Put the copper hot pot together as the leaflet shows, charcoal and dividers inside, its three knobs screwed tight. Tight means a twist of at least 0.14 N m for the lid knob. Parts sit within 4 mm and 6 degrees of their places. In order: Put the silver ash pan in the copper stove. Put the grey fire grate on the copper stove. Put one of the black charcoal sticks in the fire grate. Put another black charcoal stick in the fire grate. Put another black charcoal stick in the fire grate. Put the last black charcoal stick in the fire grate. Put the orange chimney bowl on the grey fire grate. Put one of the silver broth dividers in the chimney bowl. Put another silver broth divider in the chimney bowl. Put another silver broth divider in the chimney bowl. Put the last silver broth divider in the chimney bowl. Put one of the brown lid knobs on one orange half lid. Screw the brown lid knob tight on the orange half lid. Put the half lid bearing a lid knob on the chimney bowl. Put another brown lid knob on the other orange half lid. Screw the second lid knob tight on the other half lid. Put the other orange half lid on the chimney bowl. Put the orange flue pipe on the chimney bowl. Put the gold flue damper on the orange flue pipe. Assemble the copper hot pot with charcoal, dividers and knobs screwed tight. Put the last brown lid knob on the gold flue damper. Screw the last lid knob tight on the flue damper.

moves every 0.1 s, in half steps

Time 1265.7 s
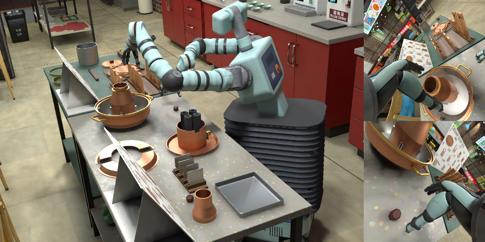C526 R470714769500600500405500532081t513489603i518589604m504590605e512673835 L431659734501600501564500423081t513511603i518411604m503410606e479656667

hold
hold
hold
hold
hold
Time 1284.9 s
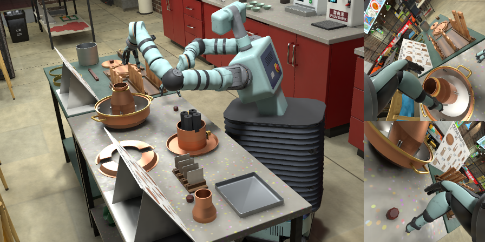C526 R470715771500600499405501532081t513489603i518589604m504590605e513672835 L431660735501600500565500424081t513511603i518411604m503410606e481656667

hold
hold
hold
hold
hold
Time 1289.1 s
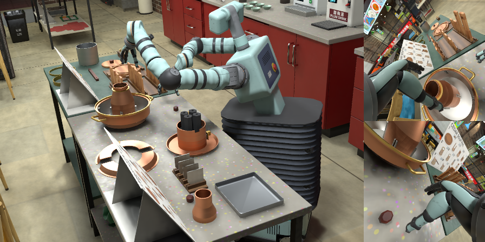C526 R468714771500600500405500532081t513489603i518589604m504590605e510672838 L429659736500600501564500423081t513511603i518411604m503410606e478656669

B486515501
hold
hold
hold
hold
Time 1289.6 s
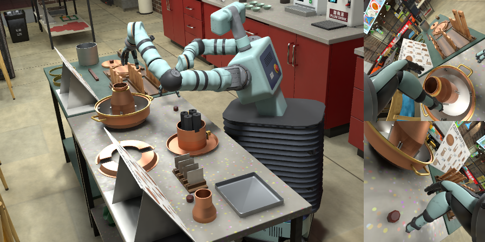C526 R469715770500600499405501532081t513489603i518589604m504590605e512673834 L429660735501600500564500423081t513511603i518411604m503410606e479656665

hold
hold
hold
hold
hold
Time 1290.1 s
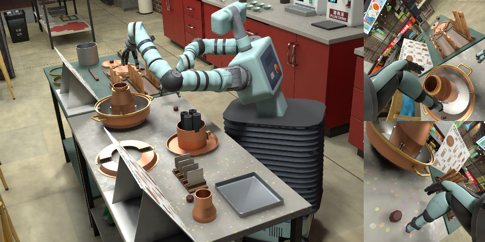C526 R469714769500600500405500532081t513489603i518589604m504590605e512672833 L430659733501600500564500424081t513511603i518411604m503410606e479656665

hold
hold
hold
B501499500
B506493500
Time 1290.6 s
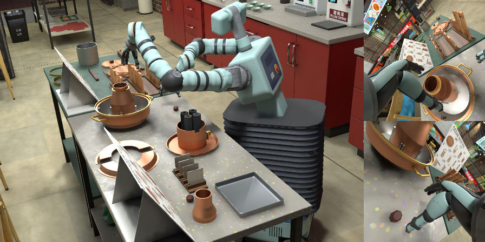C526 R469714768500600500405500532081t513489603i518589604m504590605e511672833 L430659733501600501564500424081t513511603i518411604m503410606e479656665

B515482501
B522475502
B522475502
B515482501
hold
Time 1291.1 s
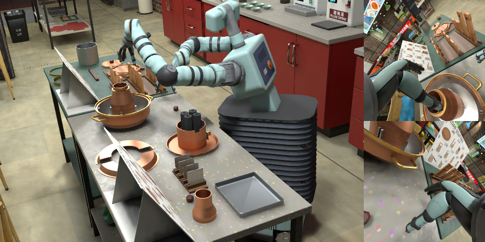C526 R464715784501600499405501532081t513489603i518589604m504590605e507672847 L425660749501600500565499424081t513511603i518411604m503410606e475656678

hold
hold
hold
hold
hold
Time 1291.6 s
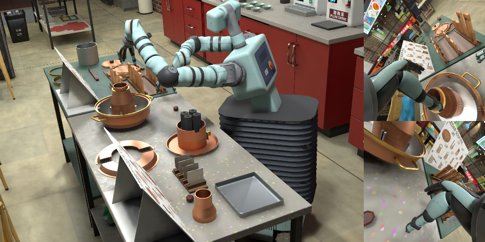C526 R464714782500600500405500532081t513489603i518589604m504590605e507672847 L425660747501600500565500424081t513511603i518411604m503410606e475656679

hold
hold
hold
hold
hold
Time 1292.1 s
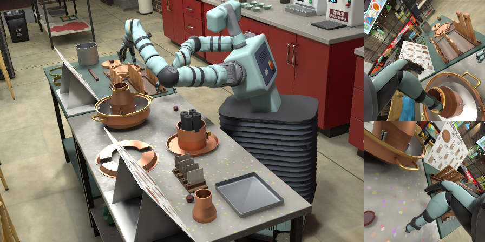C526 R464714782500600500405500532081t513489603i518589604m504590605e507672847 L426659746501600501565500424081t513511603i518411604m503410606e475656678

hold
hold
hold
hold
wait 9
B495506500
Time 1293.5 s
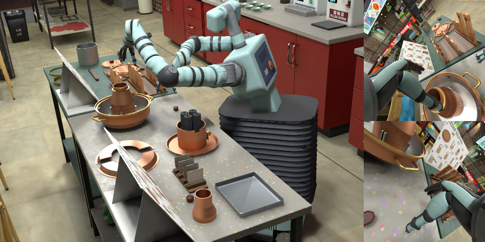C526 R464714782500600500405500532081t513489603i518589604m504590605e507672847 L426659746501600501565500424081t513511603i518411604m503410606e475656678

B485517499
B478525498
B478525499
B484518500
B493508500
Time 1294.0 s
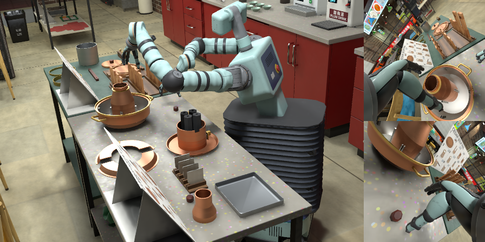C526 R470713767500600501405499532081t513489603i518589604m504590605e511672833 L431659731500600502565501424081t513511603i518411604m503410606e480656665

hold
hold
hold
hold
hold
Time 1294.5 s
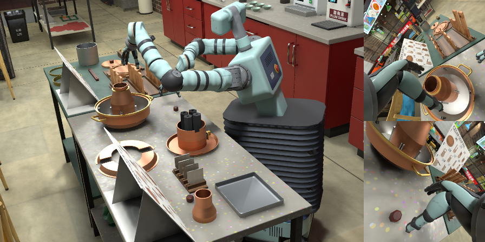C526 R469714768500600500405500532081t513489603i518589604m504590605e512672833 L430659733500600501565500424081t513511603i518411604m503410606e480656665

hold
hold
hold
hold
hold
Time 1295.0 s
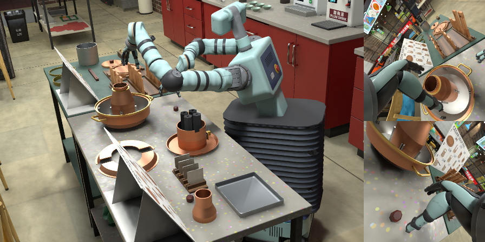C526 R469714768500600500405500532081t513489603i518589604m504590605e512672833 L430659733501600500565500424081t513511603i518411604m503410606e480656665

hold
hold
B501499500
B509491500
B519481500
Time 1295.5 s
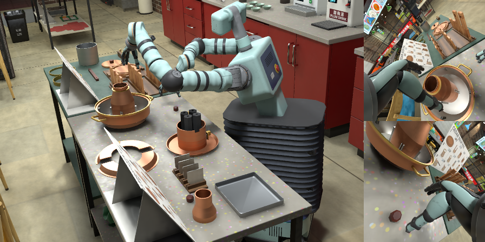C526 R469714769500600501405500532081t513489603i518589604m504590605e511672835 L430659734500600501565501424081t513511603i518411604m503410606e479656667

B524475500
B523476499
B515485499
hold
hold
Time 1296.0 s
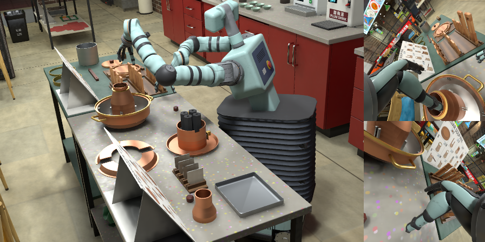C526 R463714784500600499405501532081t513489603i518589604m504590605e506672847 L424659749501600500564499424081t513511603i518411604m503410606e474656679

hold
hold
hold
hold
hold
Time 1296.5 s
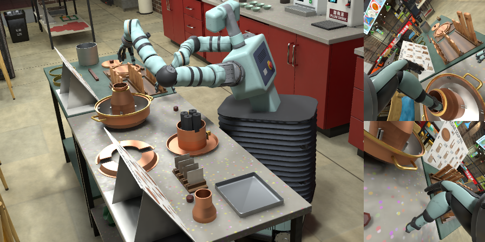C526 R463714783500600500405500532081t513489603i518589604m504590605e506672848 L424660748501600500564500423081t513511603i518411604m503410606e474656679

hold
hold
hold
hold
hold
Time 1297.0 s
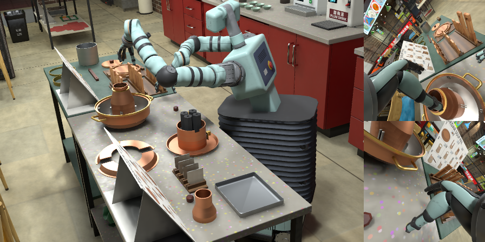C526 R464714783500600500405500532081t513489603i518589604m504590605e506672847 L424659747501600500564500424081t513511603i518411604m503410606e474656679

hold
hold
hold
hold
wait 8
B496504500
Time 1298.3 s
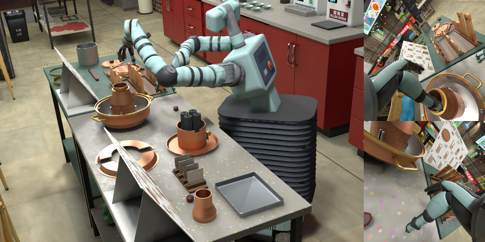C526 R464714783500600500405500532081t513489603i518589604m504590605e506672847 L425659747501600501564500424081t513511603i518411604m503410606e474656679

B487512500
B479520500
B476523500
B480519500
B490509500
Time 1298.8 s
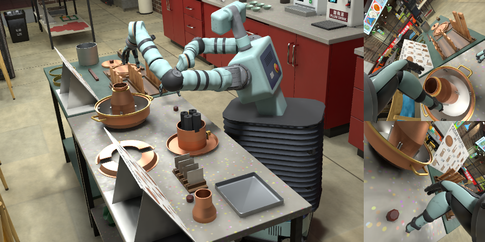C526 R470713769500600501405499532081t513489603i518589604m504590605e512672835 L431659733500600501564501424081t513511603i518411604m503410606e480656666

hold
hold
hold
hold
hold
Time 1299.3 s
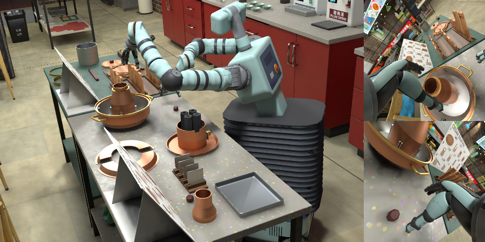C526 R469714770500600500405500532081t513489603i518589604m504590605e512672834 L430659735501600501564500424081t513511603i518411604m503410606e480656666

hold
hold
hold
hold
hold
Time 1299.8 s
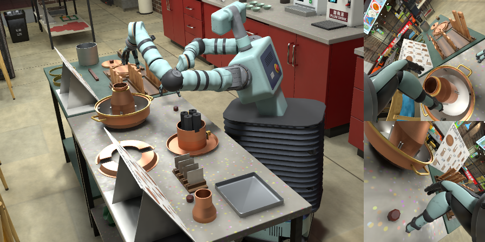C526 R469714770500600500405500532081t513489603i518589604m504590605e512672834 L430659735501600500564500424081t513511603i518411604m503410606e480656666

hold
hold
B503497500
B511489501
B520480501
